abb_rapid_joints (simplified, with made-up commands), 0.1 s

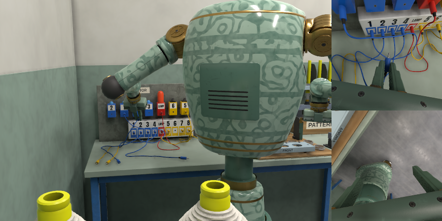R joints 36 49 -57 115 88 -110 90, 362 -242 133, 0 0 -100, 0 -100 0, 110. L joints -39 43 42 108 76 -71 19, 289 594 169, 49 13 -86, 24 -97 -1, 11. Torso joints 416. Base. Camera -1039 -239 470, 88 45 -17, 45 -89 -1
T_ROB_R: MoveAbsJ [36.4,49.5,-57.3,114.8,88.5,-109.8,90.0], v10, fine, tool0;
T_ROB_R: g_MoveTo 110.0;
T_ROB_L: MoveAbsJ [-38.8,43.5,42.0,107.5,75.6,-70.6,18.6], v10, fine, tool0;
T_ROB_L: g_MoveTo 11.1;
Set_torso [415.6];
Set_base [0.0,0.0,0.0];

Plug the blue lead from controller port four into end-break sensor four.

T_ROB_R: MoveAbsJ [36.4,49.4,-57.3,114.7,88.5,-109.9,90.1], v10, fine, tool0;
T_ROB_L: MoveAbsJ [-29.6,48.5,35.6,103.4,67.1,-75.7,41.2], v400, fine, tool0;
T_ROB_L: g_MoveTo 0.1;
